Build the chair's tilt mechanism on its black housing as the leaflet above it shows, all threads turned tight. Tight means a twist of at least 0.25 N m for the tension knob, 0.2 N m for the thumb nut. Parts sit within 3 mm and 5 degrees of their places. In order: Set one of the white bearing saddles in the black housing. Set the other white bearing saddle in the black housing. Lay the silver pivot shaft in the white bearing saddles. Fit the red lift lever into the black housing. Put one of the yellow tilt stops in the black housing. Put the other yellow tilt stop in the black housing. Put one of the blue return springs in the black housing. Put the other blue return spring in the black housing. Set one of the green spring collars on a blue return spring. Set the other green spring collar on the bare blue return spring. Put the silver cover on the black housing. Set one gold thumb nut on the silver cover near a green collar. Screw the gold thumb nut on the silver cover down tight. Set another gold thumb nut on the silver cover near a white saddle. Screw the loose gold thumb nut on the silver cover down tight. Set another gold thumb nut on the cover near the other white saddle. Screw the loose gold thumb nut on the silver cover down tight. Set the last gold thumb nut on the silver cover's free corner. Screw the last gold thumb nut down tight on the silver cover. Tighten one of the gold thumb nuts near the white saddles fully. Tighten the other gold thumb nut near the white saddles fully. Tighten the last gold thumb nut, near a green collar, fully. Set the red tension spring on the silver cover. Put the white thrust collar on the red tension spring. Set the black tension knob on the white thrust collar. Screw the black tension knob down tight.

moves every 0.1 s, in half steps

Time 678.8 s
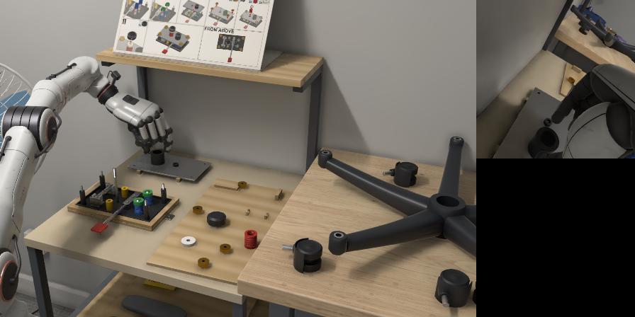C526 R440680638525597504591478465030t522531677i521602678m509561605r486557594l469555585e388623539

R501530498
R501522496
R501512498
R501504498
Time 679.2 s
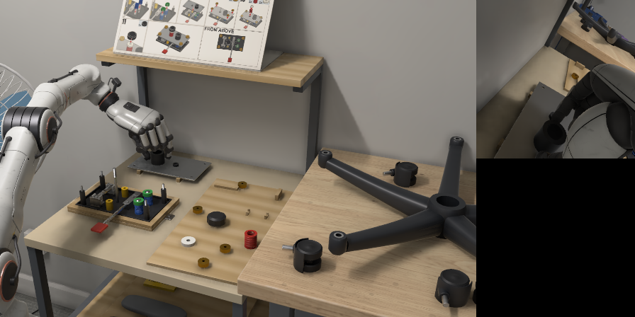C526 R440685639526597505591478465030t521531677i521602678m509561605r486557594l469555585e388624539

hold
Rt500503500i500496500
Rt500505500i500494500
Rt500505500i500494500
Rt500504500i500494500
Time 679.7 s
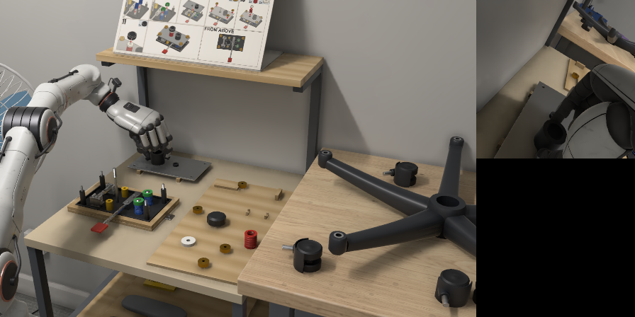C526 R440685639525597505591478465023t522535677i522598679m509561605r486557594l469555585e388624539

Rt500501500i500497499
Rt501513497i502486496m500500498r500500498l501501498
Rt502526493i503474492m500500495r500500496l501501496
Rt503534489i505466488r500500496
Rm500500495r500500496l501501496
